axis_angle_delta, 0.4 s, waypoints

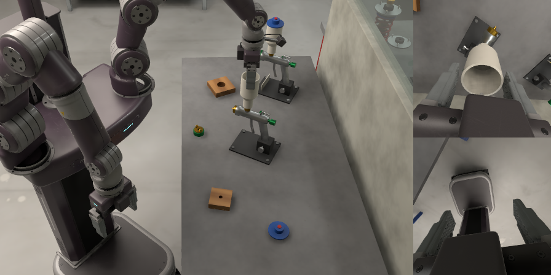R 320 -140 244, 0 0 -100, 0 -100 0, 94. L 294 484 305, 3 1 -100, -55 83 -1, 71. Base. Camera 891 -508 1179, -44 56 -71, 78 62 1

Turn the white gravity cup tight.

right position: 0.0 0.0 0.0
left position: 0.0 0.1 -3.3; rotation: -0.35 0.93 0.03 1.8
base: 0.0 0.0 0.0
